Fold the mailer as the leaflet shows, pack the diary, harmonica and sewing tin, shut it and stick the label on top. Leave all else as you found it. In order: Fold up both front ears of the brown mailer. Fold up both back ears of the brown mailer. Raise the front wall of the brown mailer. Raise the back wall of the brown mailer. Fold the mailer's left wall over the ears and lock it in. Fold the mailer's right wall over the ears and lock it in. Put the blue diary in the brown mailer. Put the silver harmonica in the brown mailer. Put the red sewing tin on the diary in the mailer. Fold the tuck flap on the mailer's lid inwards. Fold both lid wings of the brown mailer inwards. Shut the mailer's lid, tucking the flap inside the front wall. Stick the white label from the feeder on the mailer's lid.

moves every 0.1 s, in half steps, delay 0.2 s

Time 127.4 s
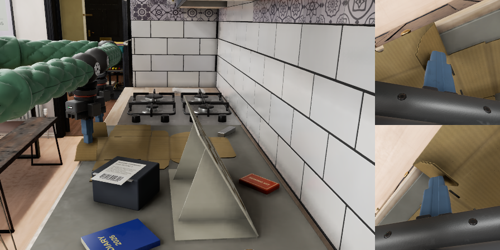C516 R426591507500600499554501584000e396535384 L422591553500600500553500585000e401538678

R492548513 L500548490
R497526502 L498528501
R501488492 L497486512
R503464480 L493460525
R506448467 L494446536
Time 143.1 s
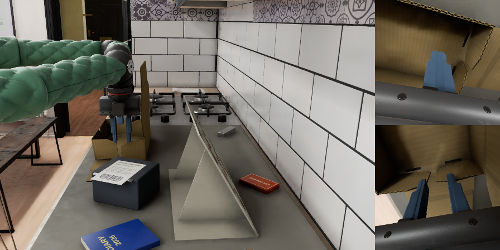C516 R452587501502600500600498506028e399535386 L443584544501600499493501600000e409536666

L495486548
L492500572
L490504593
L489510601
L489512601e441510572
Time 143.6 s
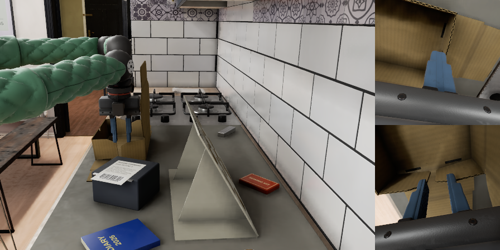C516 R452587501502600500600498506028e399535386 L442580557500600499493501600000e403533675

L491514597500498500500e439506566
L495518590500494500500
R493516500 L501528578501486502500
L508536570501476502500
L514542557500470500500
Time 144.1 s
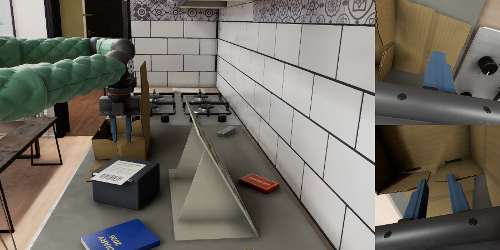C516 R452587501502600500600498506028e398535386 L441584582500600499490501600000e387535695

L518546549500466500500
L518544539502468499500
L515538531502474499500
L510524520500482500500
L505514514500486500500
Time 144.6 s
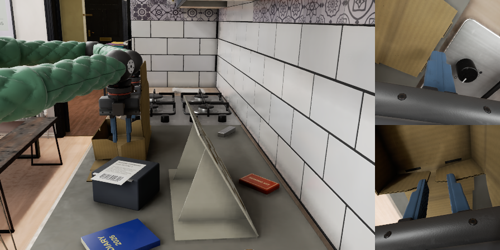C516 R452587501502600500600498506028e398535386 L445596596500600500464500593000e378540703

L502506506
hold
hold
hold
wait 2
L499498498
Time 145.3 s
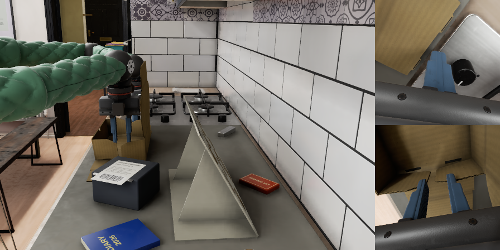C516 R452587501502600500600498506028e398535386 L446599598500600500457500590000e376542704

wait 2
L499496498
hold
L499498498
L499506498500502500500e508500494
L502514499
L502514499500502500500
L499512498
L497506492
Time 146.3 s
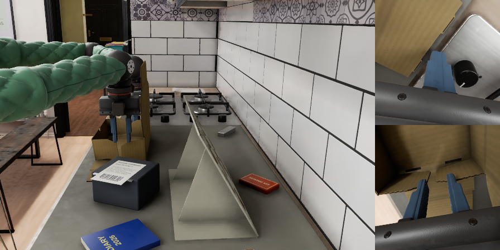C516 R452587501502600500600498506028e399535386 L447601598500600500457501590000e377542703

L498498487
L499490488
L500482493
L499474491496500501500
L499470488490500500500
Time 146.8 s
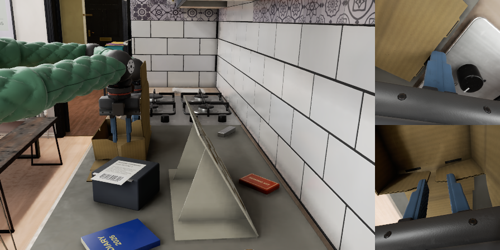C516 R452587501502600500600498506028e398535386 L447602597500600500458500591000e378543702

L498468484480500497500
L499466478470500497500
L500470473463500497500
L501474467460502496500
L503478459464508491500e484522509
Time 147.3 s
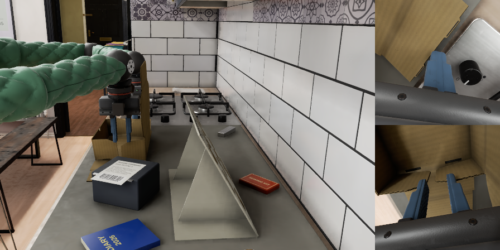C516 R452587501502600499600498506028e399535386 L447595595501599488458511590000e375543705

L507482451471514484500e496518501
L509486444483518476500
L509492447492518469500
L510506463500518466500
L514522482504516465500
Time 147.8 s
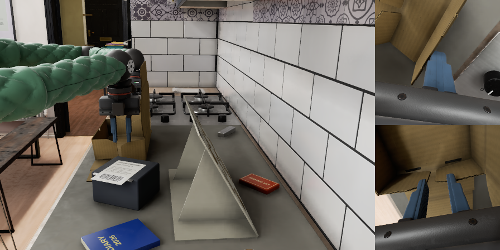C516 R452587501502600500600498505028e398535386 L449590585508592462469539587000e371547708

R493516500500498503500 L516532498506514467500
L517528503507510465500
L511502495507500465500
L506472484504488465500e503502498
L502454472503484466500e514494492
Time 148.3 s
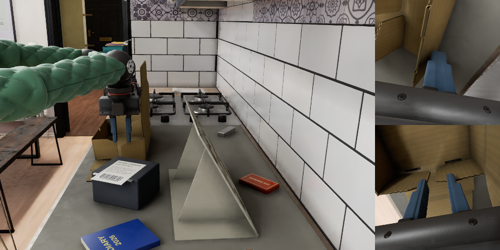C516 R452587501502600499600498506028e399535386 L452595581530587462494542591000e369551708

L499450464501486467500e521502485
L499454457502488472500e531510478
L499462457501488474540e536512472
L499484474500492483540
L498502494499496491540
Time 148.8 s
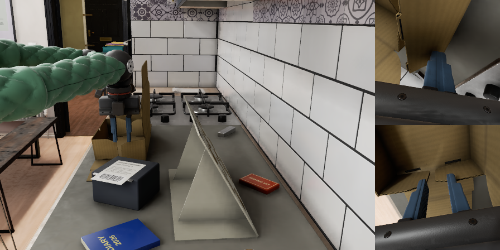C516 R452587501502600499600498506027e399535386 L453586574558575469496540591000e372551706

L499504498499498496540
L502498489500500500530
L503494470
R493516497501500504500 L506494454
L503496436e557508452
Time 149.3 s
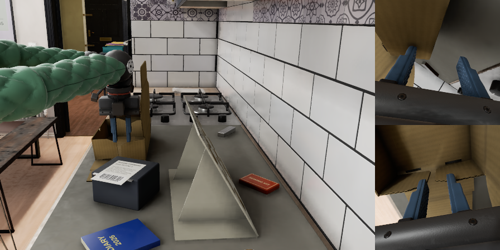C516 R452587502502600500600498506028e399535386 L454585571566570472496541591062e375553704

L499498427e562510443
L498502435507500500500e561504441
L498508452518500502500
L498516477526500506500
L499524491534502510490
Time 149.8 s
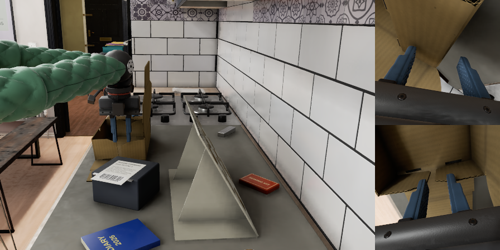C516 R452587502502600500600498506028e399535386 L454584556566570473496540592062e387554693

L498532504537502513500
L499534508533502516480
L498536511530502518500e530482463
L499536508524502517490
L500528510514500512500
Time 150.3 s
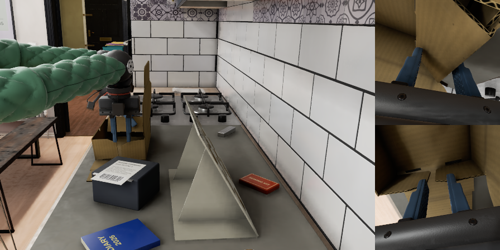C516 R452587501502600500600498506028e399535386 L454590554559580493495512599042e398549681

L500524507505500507490
L499512508501500504468
L498508504500500503500
L499506498
L500506503
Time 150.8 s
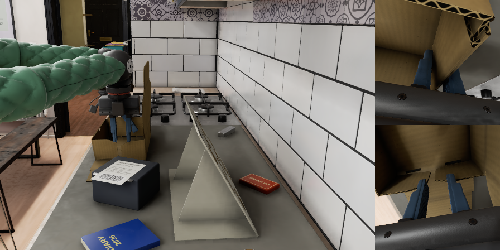C516 R452587502502600500600498506028e399535386 L454596558552585503495500600008e400547679

hold
hold
L498504501
hold
hold
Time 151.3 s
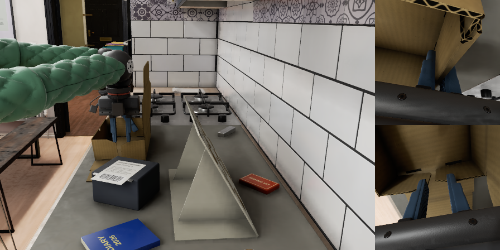C516 R452587501502600500600498506028e399535386 L454596558552585503496500600008e400547679

R493496497 L500508503506500498510
R490476497 L501512502515500494504
R484460494 L500518503517500490500
R481456494e497478495 L498520504517500486500
R485472496e500486500 L492518503510500486500
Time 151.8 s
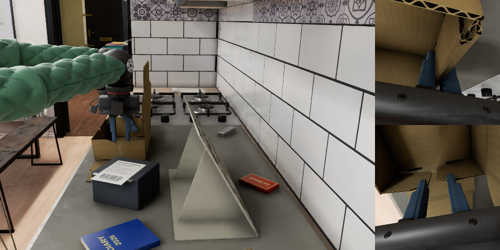C516 R451586501501600500600499506028e398535386 L454596558553585504497497600017e400547678

L488524504506500488500
L485530503505500489500e502514496
R498498501 L481536504503500488500
hold
hold
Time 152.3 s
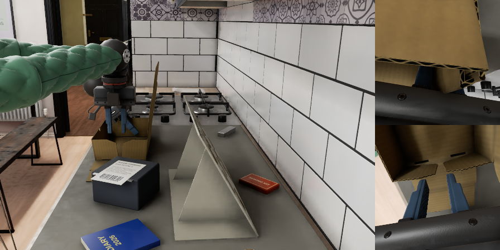C516 R449580500500600500600500506028e397531385 L455598558560579509496491600013e401546677

L490522503500500497500
L494510499495500503493
L500504497490500500493
L503500498488500497494
hold
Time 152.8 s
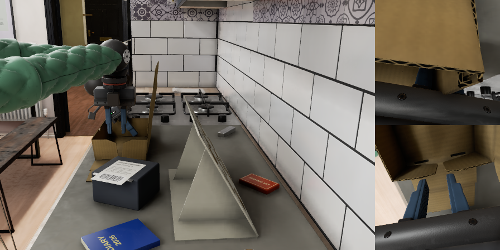C516 R449580500500600500600500506028e397532385 L453599558555583507496494600011e401547678

hold
L503500500500500497500
hold
hold
hold
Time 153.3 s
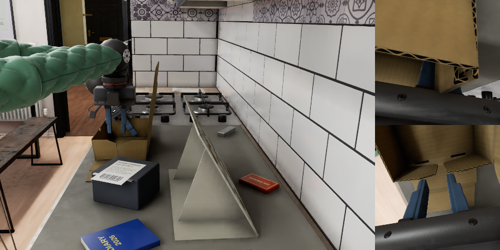C516 R449580500500600500600500506028e397531385 L454599557555583502496500600008e399549679

L503494500500500500510
L507490500500502503495
L507492500498500501493
L503496500499500498491
L498496501500500500495
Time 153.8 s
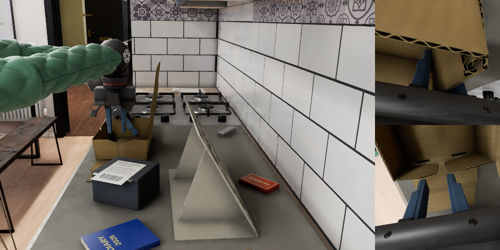C516 R449580500500600500600500506028e397531385 L455598557554584502497500600018e400548679

L496496501500500500495
L496496501499500498495
L497498500
hold
L498498501500500500510
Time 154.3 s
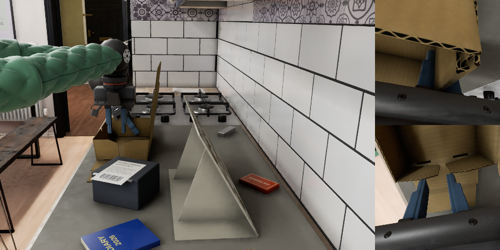C516 R449580500500600500600500506028e397531385 L455598557554584502496500600008e400548679

L497494502507500500504
L498494504514500500500
L497502507517500496500e516488478
L496508505513500491500
L493514505506500488500
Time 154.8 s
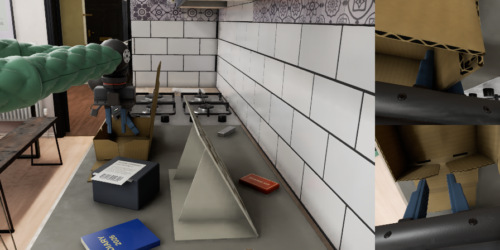C516 R449580500500600500600500506028e397531385 L455598557554584506497495600012e401547677

L489524505503500488500
L483534504504500485500
L479542505503502480500
L477544506504502482500
L497498502500500500500
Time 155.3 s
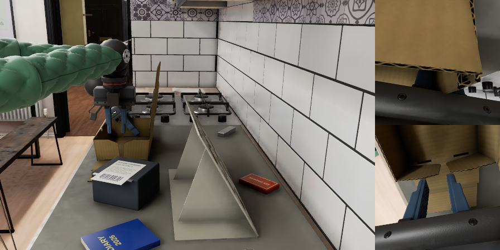C516 R449580500500600500600500506028e397531385 L455598558560580509497491600013e402546677

hold
hold
hold
hold
L500500503
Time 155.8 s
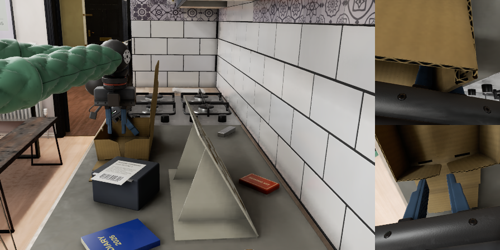C516 R449580500500600500600500506028e397532385 L455598558558581508496493600012e401547677

L501498502
R498498501500498500500 L501498502501500494500
R497498502500468500500
R497498502500428500500
R497498502500406500500e506506505
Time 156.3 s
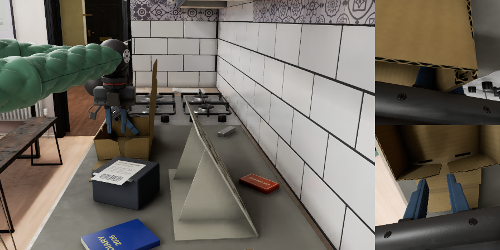C516 R449580500500600500600500507028e397531385 L455598558560580508497493600012e401547677

R498498501500398500500
R498496501500400500500
R497500502500398500500
R498496504499400498500e509504509
R498496504499400498500 L497500502
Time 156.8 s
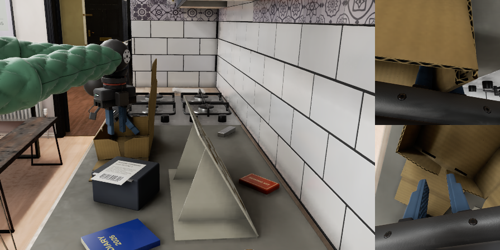C516 R449580500500600500566500575028e397532385 L455598558560579508497493600012e401546677

R498496501500400500500
R498498501500400500500e506506505
R497498502500398500500
R497496502500402500500
R498494504504434492500
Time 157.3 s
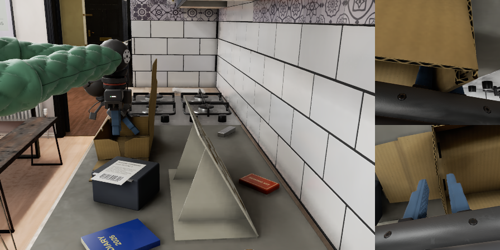C516 R449580500500600500481500598028e397533385 L455598558560579508497493600012e401546677

R501494504512472482500
R501492504516494478500
R500492503516500481500
R498494504512500486500
R500496503507500490500
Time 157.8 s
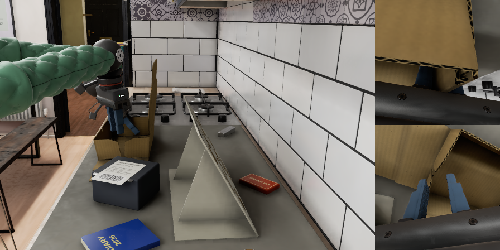C516 R449579500510599508438500578028e393535381 L455598558560579508497493600012e401546677

R501496504505500494500
R498496504
hold
hold
hold
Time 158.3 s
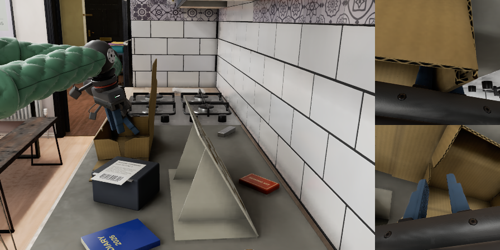C516 R449579501518597515437500578028e390536378 L455598558560579508497493600012e401546677

hold
hold
R500498500
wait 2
R497496502
hold
L500502503
L501506502503500500500
L502512503
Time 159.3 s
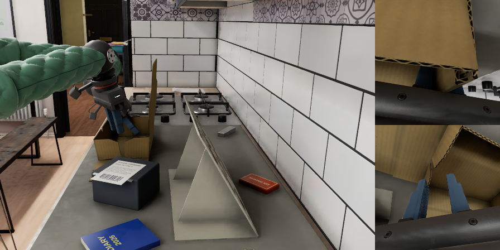C516 R449579500518597515437500578028e390536377 L455598558560579508497493600012e401546677

L500518503501500494500
R498498501 L496522505502500489500
L493520505502500489500
L493520505
hold
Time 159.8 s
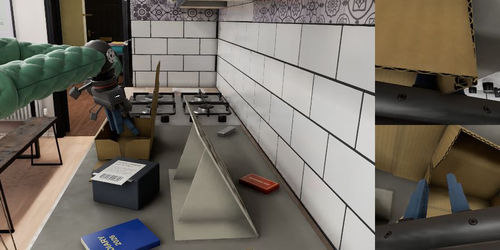C516 R449579500518597515437500578028e390536377 L456599558560580508497493600013e401547677

hold
hold
hold
hold
hold
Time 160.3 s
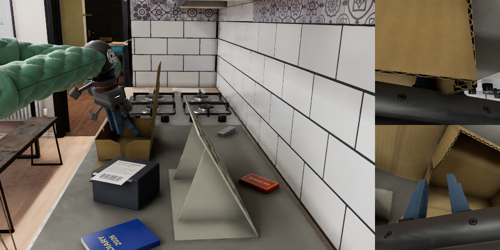C516 R449579500518597515437500578028e390536377 L456599558559580508497493600012e401547677

hold
hold
hold
hold
hold
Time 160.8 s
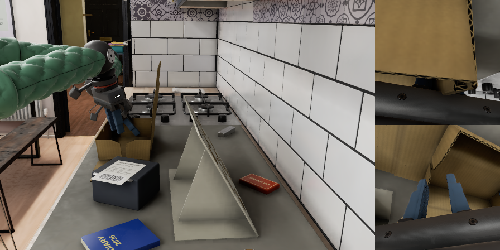C516 R449579500518597515437500578028e390536377 L456599558559580508496493600013e401547677

L495520503502502486500
L495524503501502484500
L493530505503502483500
L495532506503502483500
L493534505
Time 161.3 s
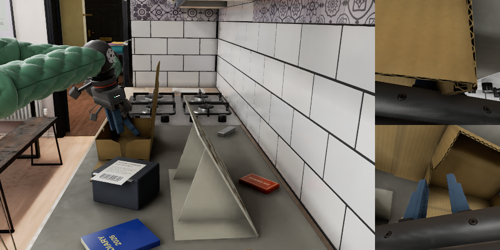C516 R449579500518597515437500578028e390536377 L456599558560580508496493600013e401547677

hold
hold
hold
hold
L502532506502504479500
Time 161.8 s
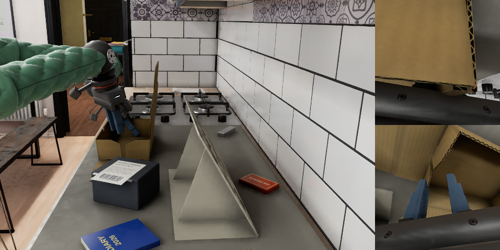C516 R449579500518597515437500578028e390536378 L456599558559580508496493600013e401548677

L505534507
L506536508504502478500
L506534508
L506526505501500484500
L504516502500500490500e500510500
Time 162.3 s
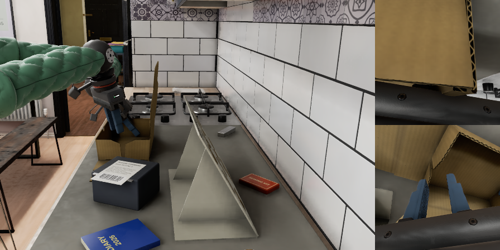C516 R449579500518597515438500578028e390536378 L456599558560580508497492600013e401548677

L504506502498500494500e500502500
L503498500497500495500
L503496500498500494500
hold
hold
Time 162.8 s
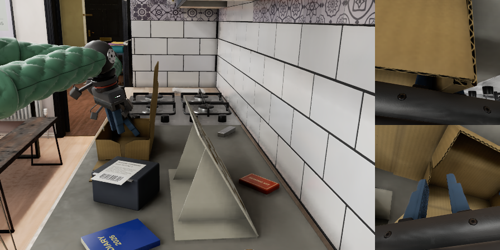C516 R450579500517597515437500578028e390536378 L456599558557582506497495600012e400547678

hold
L498500501495500496494
L497502500490500497500
L498502501490500497495
hold
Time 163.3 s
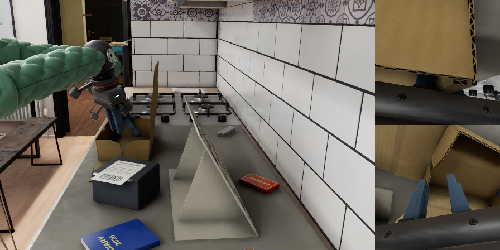C516 R449579500518597515437500578028e389536377 L456599557559581504497497600010e400547678

hold
hold
hold
R497490502499500498472 L498494501
R498484501498502501500 L498488504
R502486496498514504500 L499486516
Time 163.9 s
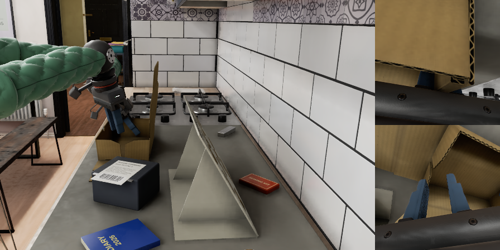C516 R449579500518597515437500578028e389536377 L456599557559581502497500600009e399548680

R506494491499528506500 L500490527
R506500488499534506500 L500494532
R507504485497536507500 L500498534
R508508487499536508500 L500498534e480496524
R508510487499536508500 L500498534
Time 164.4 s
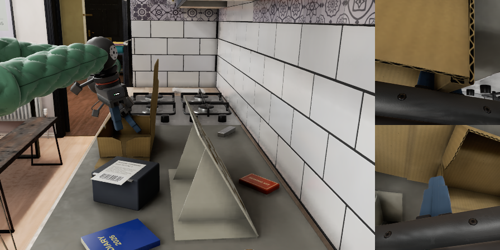C516 R451577498516598511451499587000e390535378 L456597562559580502497500600009e396548683

R508510487499536508500 L502496533
R508512487497536507500 L502498533
R508514487497534507500 L502498533
R508518487499534508500e511502512 L500498534
R508520487499534508500e510508510 L499496533
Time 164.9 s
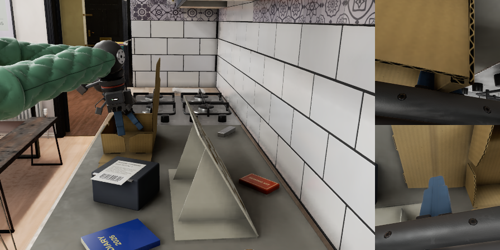C516 R453580494511599505482497598000e391536379 L457597570560580502497500600009e390547690

R507522485497536507500e509512509 L499496533
R507524485497536507500e507514507 L500498532
R507526485499536508500 L502498533
R508528487499534508500 L502496533
R506532488497532507500 L500498532
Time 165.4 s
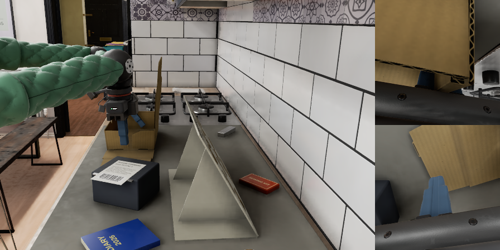C516 R456586490505600501514498599000e392538379 L458597579560580502497500600009e384546697

R503534493498520504500 L500504520
R500534497 L497510507e500502500
R499530498500502500500 L497508500
R497518500
R497506500 L497502500
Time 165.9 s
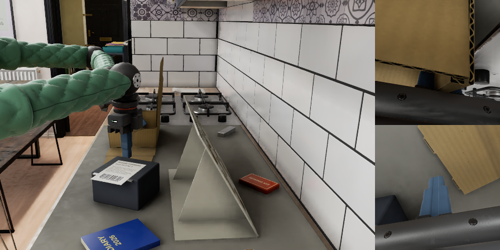C516 R458595488500600499535501594000e392541380 L459599585560580502497500600009e380546700

hold
hold
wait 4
R501510502502500499500
R502522503
R500522503
